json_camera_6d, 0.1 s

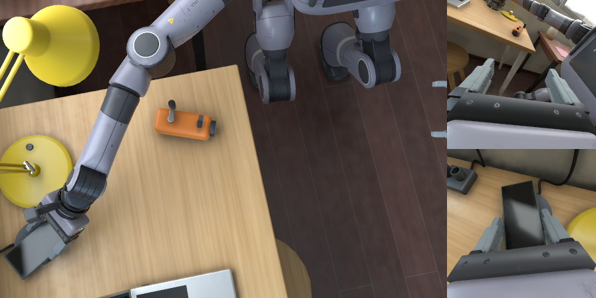R -386 195 1057, -58 62 53, -66 -74 14, 69. L 453 -84 1025, -99 0 17, -1 -100 -8, 94. Camera 1105, 0 -21 -98
{"right": {"position": [-0.386, 0.195, 1.057], "rotation": [-0.474, 0.266, -0.839, -0.662, -0.737, 0.140], "gripper": 0.069}, "left": {"position": [0.453, -0.084, 1.025], "rotation": [-0.171, 0.079, -0.982, -0.010, -0.997, -0.079], "gripper": 0.094}}

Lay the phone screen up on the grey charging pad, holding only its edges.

{"right": {"position": [-0.387, 0.195, 1.057], "rotation": [-0.472, 0.267, -0.840, -0.661, -0.738, 0.137], "gripper": 0.084}, "left": {"position": [0.453, -0.084, 1.025], "rotation": [-0.171, 0.079, -0.982, -0.010, -0.997, -0.079], "gripper": 0.094}}
